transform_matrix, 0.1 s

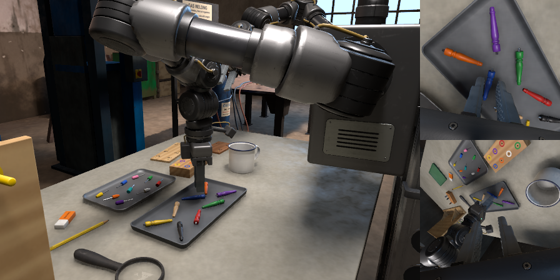R 439 -121 268, 0 71 -71, -42 -64 -64, 26. L 394 146 45, -1 0 -100, -57 82 0, 19. Base. Camera 55 825 397, 40 -87 -29, -91 -42 0
right matrix: 0.907 -0.421 0.003 0.439 -0.300 -0.640 0.707 -0.121 -0.296 -0.642 -0.707 0.268; gripper: 0.026
left matrix: -0.821 -0.571 -0.006 0.394 -0.571 0.821 0.001 0.146 0.004 0.005 -1.000 0.045; gripper: 0.019
base: 0.000 0.000 0.000

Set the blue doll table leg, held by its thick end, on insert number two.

right matrix: 0.907 -0.421 0.003 0.439 -0.299 -0.640 0.708 -0.121 -0.296 -0.643 -0.707 0.268
left matrix: -0.826 -0.564 -0.006 0.389 -0.564 0.826 0.002 0.144 0.004 0.005 -1.000 0.030
